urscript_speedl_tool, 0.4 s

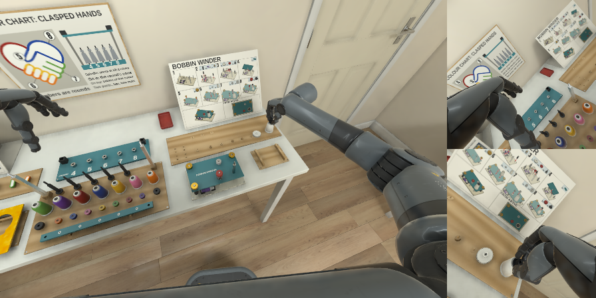R 221 570 619, 0 100 0, -32 0 95, 14, tips 17 28 124, 24 57 125, 6 61 125, -13 40 66. L -435 322 318, -1 100 0, 9 0 -100, 96, tips 17 13 122, 29 -106 123, 6 -107 125, -18 -107 121. Base. Head -5 52. Camera 646, 0 79 62, 100 0 0

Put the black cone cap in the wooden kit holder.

speedl(in_tool([0.000, 0.000, 0.000, 0.00, 0.00, 0.00]), a=5) # right
rq_move(255) # right
set_thumb([0.001, 0.012, 0.000]) # right
set_index([0.000, -0.007, 0.002]) # right
set_middle([0.000, -0.013, 0.000]) # right
set_ring([0.000, 0.000, 0.000]) # right
speedl(in_tool([0.000, 0.000, 0.000, 0.00, 0.00, 0.00]), a=5) # left
rq_move(0) # left
set_thumb([0.000, 0.000, 0.000]) # left
set_index([0.000, 0.000, 0.000]) # left
set_middle([0.000, 0.000, 0.000]) # left
set_ring([0.000, 0.000, 0.000]) # left
set_base([0.000, 0.000, 0.000])
set_head([0.00, 0.00])
